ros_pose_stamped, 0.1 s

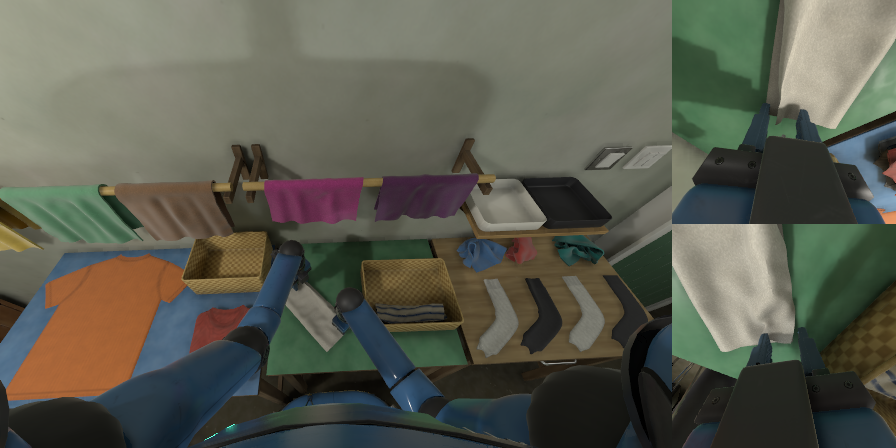R 380 -55 806, 3 0 -100, 69 -72 2, 39. L 545 110 804, 3 0 -100, -69 72 -2, 40. Base. Head -3 52. Camera 106 -4 1704, 62 -3 -78, -5 -100 0
right_pose: {position: {x: 0.3798, y: -0.0545, z: 0.8055}, orientation: {x: 0.927, y: 0.374, z: 0.016, w: 0.004}}
right_gripper: {position: 0.0394}
left_pose: {position: {x: 0.5448, y: 0.1103, z: 0.8042}, orientation: {x: -0.371, y: 0.928, z: -0.004, w: 0.012}}
left_gripper: {position: 0.0397}
base: {forward: 0.0000, left: 0.0000, turn_left: 0.000}
head: {pan: -0.053, tilt: 0.900}

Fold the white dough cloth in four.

right_pose: {position: {x: 0.3810, y: -0.0568, z: 0.8058}, orientation: {x: 0.927, y: 0.374, z: 0.016, w: 0.003}}
right_gripper: {position: 0.0428}
left_pose: {position: {x: 0.5467, y: 0.1091, z: 0.8045}, orientation: {x: -0.371, y: 0.928, z: -0.005, w: 0.013}}
left_gripper: {position: 0.0432}
base: {forward: 0.0001, left: 0.0000, turn_left: 0.000}
